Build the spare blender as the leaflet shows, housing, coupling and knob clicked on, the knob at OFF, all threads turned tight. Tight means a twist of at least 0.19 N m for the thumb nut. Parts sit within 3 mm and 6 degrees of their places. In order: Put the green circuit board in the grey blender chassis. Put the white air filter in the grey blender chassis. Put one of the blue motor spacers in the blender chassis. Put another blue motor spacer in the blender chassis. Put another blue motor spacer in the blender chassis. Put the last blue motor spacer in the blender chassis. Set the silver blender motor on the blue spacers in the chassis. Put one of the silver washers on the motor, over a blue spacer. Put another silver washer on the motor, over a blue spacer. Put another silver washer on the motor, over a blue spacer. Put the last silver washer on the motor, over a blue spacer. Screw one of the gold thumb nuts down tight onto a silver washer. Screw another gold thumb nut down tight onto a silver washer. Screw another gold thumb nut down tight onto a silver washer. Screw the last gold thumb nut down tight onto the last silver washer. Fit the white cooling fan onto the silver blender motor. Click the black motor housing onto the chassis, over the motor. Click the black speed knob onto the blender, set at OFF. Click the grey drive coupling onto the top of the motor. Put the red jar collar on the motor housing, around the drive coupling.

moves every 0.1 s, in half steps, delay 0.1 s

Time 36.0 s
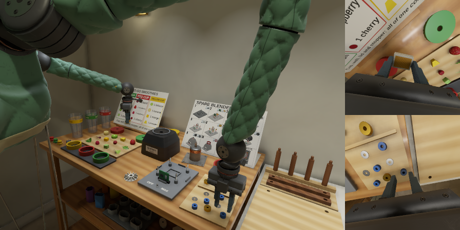C517 R545622388500600500583500444033e555444363 L430608566500600501507501400049e312513536

L549446415500482500500
L555466408500480500500e557492498
L556480405500480500500
L555490404499480498500
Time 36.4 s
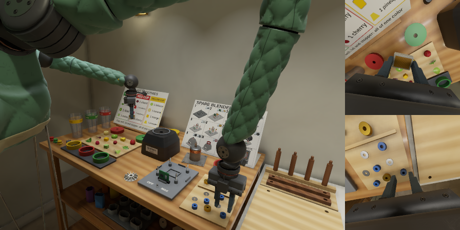C517 R546623388500600500583500444033e555444363 L440596550500600500520500402049e318508537

L556496401499480498500
L557498403500478500500
L558496400500478500500
L558498400500480500500
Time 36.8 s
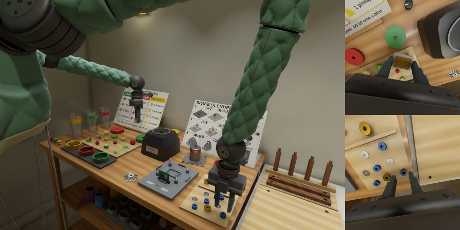C517 R546622388500600500583500444033e555444363 L453595530500600500534500406049e329510536

L557498403500480500500
L559498399499480498500
L557496403499480498500
L557496403500478500500
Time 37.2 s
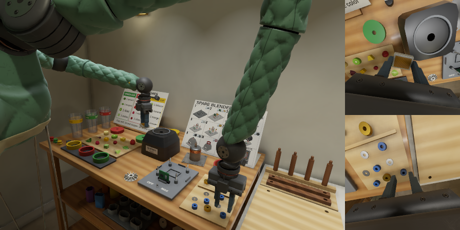C517 R546623388500600500583500444033e555444363 L466595509500600500548500412049e343514532

L555496404500478500500
L558496400500480500500
L558496400499480498500
L558496404499480498500
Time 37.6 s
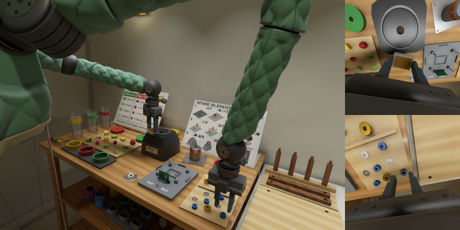C517 R546622388500600500583500444033e555443363 L478595488500600500561500421049e359517526

L558498400500478500500
L558500400500478500500
L556508405500480500500
L556520405499480498500
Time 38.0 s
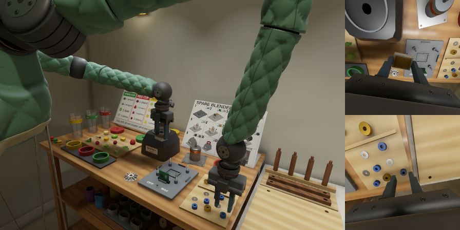C517 R546622388500600500583500444033e555443363 L491596468500600500573500431049e375521517

L548542416499482498500
L539562429502484499500
L526576449502490499500
L515578468500494500500
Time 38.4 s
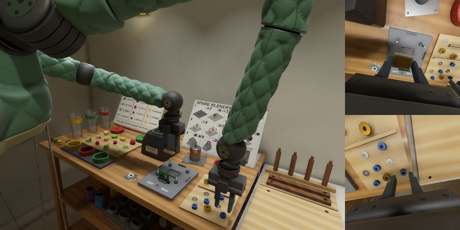C517 R546622388500600500583500444033e555443363 L502604451500600500581500442049e389528505

L506570486499496498500
L501554493
L496538497
L496520497
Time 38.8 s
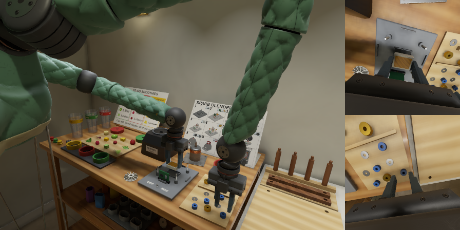C517 R546622388500600500583500444033e555443363 L505620446500600500583500444049e392536499

L497508499
hold
hold
hold
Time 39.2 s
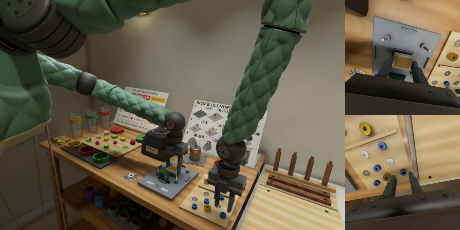C517 R546622388500600500583500444033e555443363 L504623446500600500583500444049e392538498

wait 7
L497498499
L497502499
L497506499
L497506499501502502500
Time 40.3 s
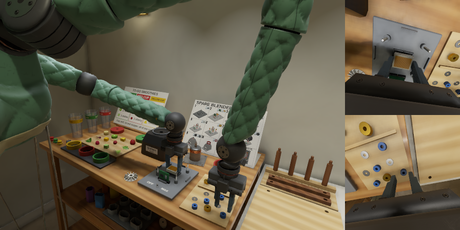C517 R546622388500600500583500444033e555443363 L504624446500600500583500444049e392538498

L497506499
L498508496
L498508496
R495496498 L497496499
